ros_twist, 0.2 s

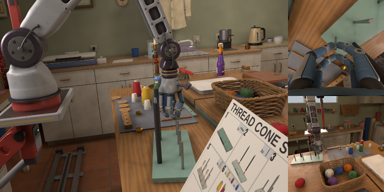R 702 15 99, 1 0 -100, -76 -65 0, 3, tips 18 -11 146, 18 9 146, -18 6 146, -18 -6 145. Base. Camera 487 -947 458, 11 96 -27, 99 -14 -8

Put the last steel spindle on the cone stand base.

twist: {linear: {x: 0.000, y: -0.001, z: -0.014}, angular: {x: 0.00, y: 0.00, z: 0.00}}
gripper: {position: 0.000}
thumb: {thumb_x: 0.000, thumb_y: 0.000, thumb_z: 0.000}
index: {index_x: 0.000, index_y: 0.000, index_z: 0.000}
middle: {middle_x: 0.000, middle_y: 0.000, middle_z: 0.000}
ring: {ring_x: 0.000, ring_y: 0.000, ring_z: 0.000}
cmd_vel: {linear: {x: 0.000, y: 0.000}, angular: {z: 0.00}}
